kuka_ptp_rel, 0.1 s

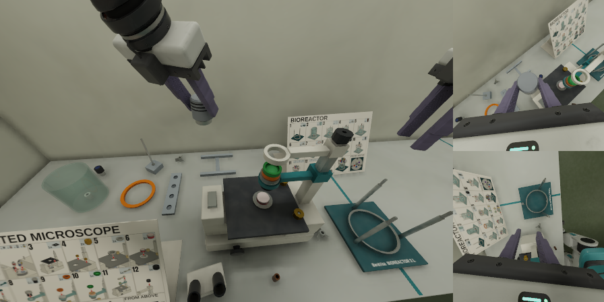R joints 143 58 -130 84 114 -101 120, 450 -420 1153, 0 0 -100, -98 19 0, 42. L joints 123 37 -87 110 98 -81 50, 475 72 1207, 48 -23 -85, -43 -90 0, 50. Torso joints 389. Base. Head 2 42. Camera 154 3 1364, 74 3 -67, 4 -100 0

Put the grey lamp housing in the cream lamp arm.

R: PTP_REL {A1 -0.07, A2 0.25, A3 -0.09, A4 0.44, A5 -0.15, A6 0.28, A7 0.18}
L: PTP_REL {A1 -0.07, A2 -2.65, A3 0.45, A4 0.61, A5 -0.49, A6 0.98, A7 1.60}
L: GRIP(41.8)
SET_torso({t1 2.7})
